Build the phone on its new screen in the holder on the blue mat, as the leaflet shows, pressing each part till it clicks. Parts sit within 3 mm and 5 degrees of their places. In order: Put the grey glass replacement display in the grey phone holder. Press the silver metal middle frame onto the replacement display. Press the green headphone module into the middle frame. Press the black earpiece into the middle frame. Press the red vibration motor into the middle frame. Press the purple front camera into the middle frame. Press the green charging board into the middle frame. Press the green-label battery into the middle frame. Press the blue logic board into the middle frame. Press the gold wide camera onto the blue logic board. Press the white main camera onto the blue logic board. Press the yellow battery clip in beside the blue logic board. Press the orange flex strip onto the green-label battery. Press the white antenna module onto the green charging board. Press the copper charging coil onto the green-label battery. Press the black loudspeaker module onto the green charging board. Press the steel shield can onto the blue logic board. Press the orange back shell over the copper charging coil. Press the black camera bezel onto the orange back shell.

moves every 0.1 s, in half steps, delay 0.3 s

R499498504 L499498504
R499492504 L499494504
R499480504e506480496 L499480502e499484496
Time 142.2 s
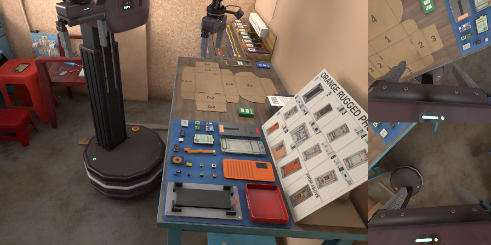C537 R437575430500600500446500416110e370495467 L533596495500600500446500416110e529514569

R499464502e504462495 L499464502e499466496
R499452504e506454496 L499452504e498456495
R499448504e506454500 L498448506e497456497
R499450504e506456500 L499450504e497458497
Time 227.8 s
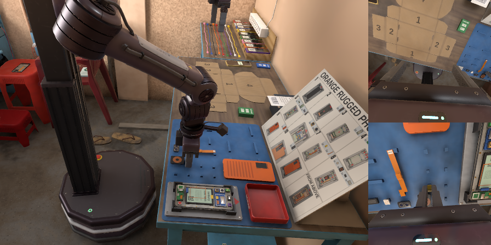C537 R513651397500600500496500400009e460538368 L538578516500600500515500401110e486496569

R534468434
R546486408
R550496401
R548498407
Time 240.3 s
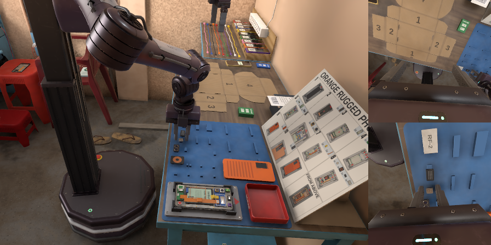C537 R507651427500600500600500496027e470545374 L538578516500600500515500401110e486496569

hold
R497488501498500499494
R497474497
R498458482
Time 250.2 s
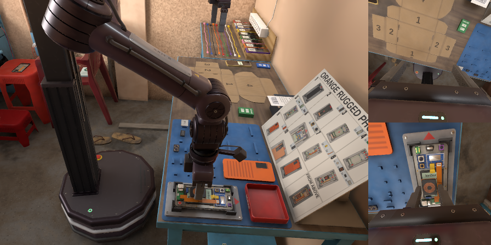C537 R519645366500600500497500400039e456534367 L539578516500600500515500401110e486496569

hold
hold
hold
hold
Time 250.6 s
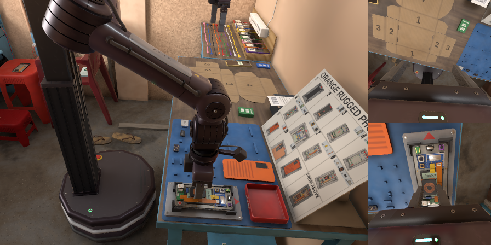C537 R519645366500600500497500400025e456535367 L538578516500600500515500401110e486496569

R497502501
R497508501
R497510501
R497510501
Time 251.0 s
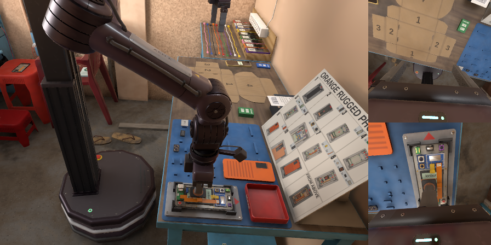C537 R519645366500600500497500400000e456535367 L538578516500600500515500401110e486496569

R497516501
R497522503500500500500
R495526502
R496530501
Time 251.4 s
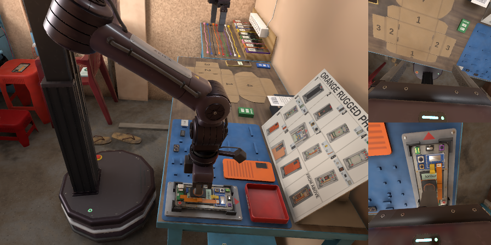C537 R519646366500600500497500400000e457535367 L538578517500600500515500401110e486496569

R496530501
hold
hold
R496504501
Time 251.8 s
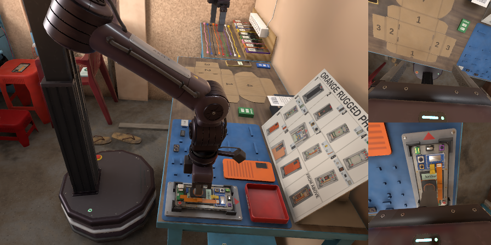C537 R519647366501600500496500400000e457536367 L538578517500600500515500401110e486496568

R495480507500496500528
R493466531500480500500
R484464562500462500500
R479478599498448499500
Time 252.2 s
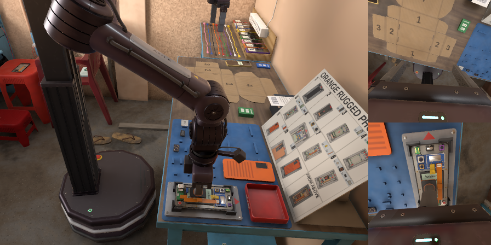C537 R519647366500600500497500400000e457536367 L538578517500600500515500401110e486497568

R478492620498442499500
R480500627500436500500
R481502625502430501500
R478500626502428501500
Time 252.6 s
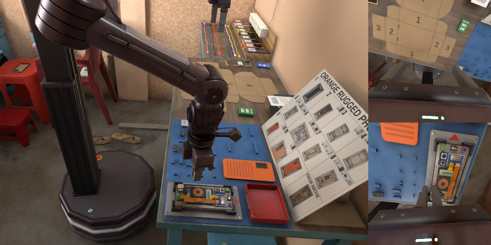C537 R517641378500600500523500403016e454532366 L538578516500600500515500401110e486496569

R478498626500428500500e547532517
R479498624500430500500e559536525
R482500615500434500500
R483516589500440500500
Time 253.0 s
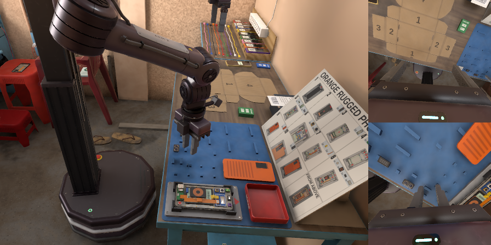C537 R513641407500600500569500427028e459537368 L539578516500600500515500401110e486496569

R488530562500448500500
R493534531500462500500
R496526511500476500500
R497514503500488500500
